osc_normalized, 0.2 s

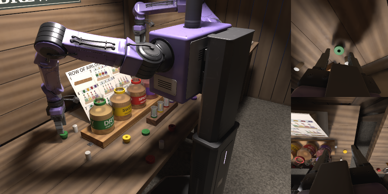R 579 -253 318, 0 0 -100, 35 -94 -1, 74. L 472 409 64, 0 0 -100, 80 -61 0, 60. Base. Camera -410 757 671, 61 -64 -46, -73 -68 -1

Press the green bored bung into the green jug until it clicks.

[0.000, 0.000, 0.000, 0.000, 0.000, 0.000, -0.57, -0.006, -0.004, -0.108, 0.000, 0.000, 0.000, -0.28, 0.000, 0.000, 0.000]
